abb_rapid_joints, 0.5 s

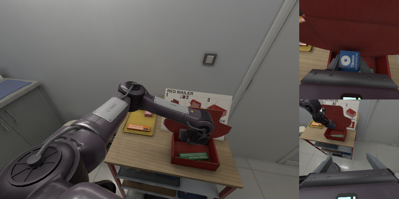R joints 60 123 -46 140 -41 31 -89, 381 -290 1241, 50 47 -73, 71 -70 4, 110. L joints 83 26 -104 89 -75 -43 3, 585 165 979, 52 30 -80, 50 -87 0, 55. Torso joints 846. Base. Head 40 38. Camera 121 54 1570, 60 51 -62, 64 -76 0
T_ROB_R: MoveAbsJ [60.3,123.5,-45.5,140.3,-40.9,30.8,-89.4], vmax, fine, tool0;
T_ROB_R: g_MoveTo 110.0;
T_ROB_L: MoveAbsJ [82.8,26.4,-103.7,88.7,-74.7,-43.2,3.0], vmax, fine, tool0;
T_ROB_L: g_MoveTo 55.1;
Set_torso [845.8];
Set_base [0.0,0.0,0.0];
Set_head [40.1,37.9];

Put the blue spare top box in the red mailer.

T_ROB_R: MoveAbsJ [60.3,123.5,-45.7,140.3,-40.8,30.7,-89.5], vmax, fine, tool0;
T_ROB_L: MoveAbsJ [79.2,24.6,-106.7,84.5,-67.8,-44.9,-0.2], vmax, fine, tool0;
T_ROB_L: g_MoveTo 52.9;
Set_torso [846.7];
Set_base [-0.1,0.1,0.0];
Set_head [40.0,37.9];
